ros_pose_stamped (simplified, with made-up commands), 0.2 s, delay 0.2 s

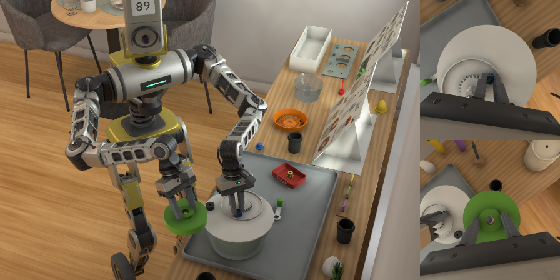R 602 -145 245, 37 10 -92, 25 -97 0, 47. L 594 42 148, 28 -4 -96, -11 -99 1, 16. Base. Camera 1714 -675 1461, -69 38 -61, 49 87 -1
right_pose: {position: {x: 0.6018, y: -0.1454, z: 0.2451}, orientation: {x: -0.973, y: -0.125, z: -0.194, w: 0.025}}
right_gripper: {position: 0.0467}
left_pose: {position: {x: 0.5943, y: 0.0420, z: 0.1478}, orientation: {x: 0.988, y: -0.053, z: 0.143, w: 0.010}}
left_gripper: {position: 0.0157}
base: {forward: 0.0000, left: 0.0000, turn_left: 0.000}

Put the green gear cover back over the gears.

right_pose: {position: {x: 0.6020, y: -0.1454, z: 0.2453}, orientation: {x: -0.973, y: -0.125, z: -0.194, w: 0.025}}
right_gripper: {position: 0.0367}
left_pose: {position: {x: 0.5942, y: 0.0421, z: 0.1475}, orientation: {x: 0.988, y: -0.053, z: 0.143, w: 0.011}}
left_gripper: {position: 0.0297}
base: {forward: -0.0002, left: 0.0000, turn_left: 0.000}
